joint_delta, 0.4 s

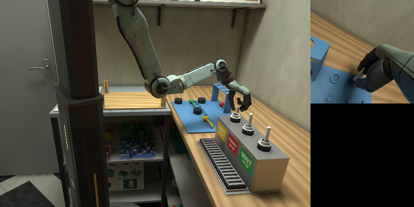R joints 10 16 91 -22 -73 33, 675 -161 93, 5 -4 -100, 73 -68 6, 23, tips 20 35 149, 30 77 150, 8 77 150, -13 48 80. Torso joints 771. Base. Camera -309 -800 533, 53 77 -37, 83 -56 3

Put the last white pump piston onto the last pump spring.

R500499500500501501489t500507500i500494500m500495500r500500499 B500500500
